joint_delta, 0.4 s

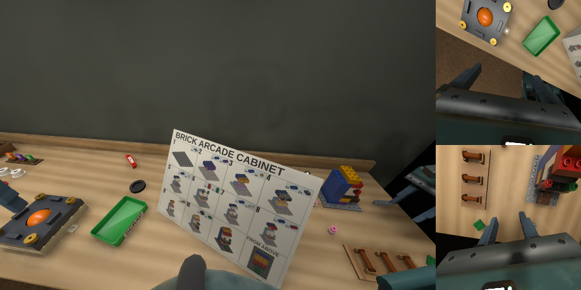R joints 105 104 -108 85 -78 93 66, 273 -590 951, -2 28 -96, 100 10 1, 45. L joints 143 88 -119 120 104 -109 33, 321 399 1103, 1 -1 -100, 0 -100 1, 110. Torso joints 414. Base. Camera 116 -12 1357, 80 -11 -59, -14 -99 0

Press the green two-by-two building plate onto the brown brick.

R476603508523444536253500 L499500499500499501500500 B500500500
